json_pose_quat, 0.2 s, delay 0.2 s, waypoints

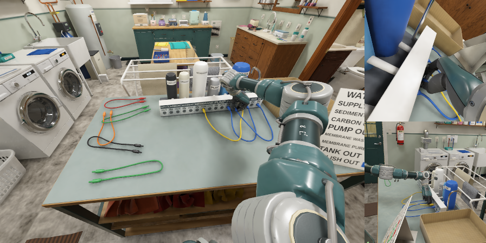R 440 -677 897, 6 1 -100, -52 -86 -4, 9, tips 15 35 125, 23 58 126, 6 59 125, -10 43 56, -22 42 51. Base. Head -36 43. Camera 120 -55 1380, 59 -43 -68, -59 -81 0
{"arm": {"position": [0.440, -0.677, 0.897], "rotation": [0.011, -0.963, 0.268, -0.029], "gripper": 0.009, "thumb": [0.015, 0.035, 0.125], "index": [0.023, 0.058, 0.126], "middle": [0.006, 0.059, 0.125], "ring": [-0.010, 0.043, 0.056], "little": [-0.022, 0.042, 0.051]}, "base": [0.000, 0.000, 0.000], "head": [-0.627, 0.749]}

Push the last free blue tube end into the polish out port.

{"arm": {"position": [0.445, -0.679, 0.898], "rotation": [0.008, -0.958, 0.283, -0.034], "gripper": 0.000, "thumb": [0.020, 0.069, 0.108], "index": [0.020, 0.039, 0.117], "middle": [0.005, 0.044, 0.118], "ring": [-0.010, 0.042, 0.056], "little": [-0.021, 0.042, 0.051]}, "base": [-0.001, -0.001, 0.000], "head": [-0.626, 0.749]}
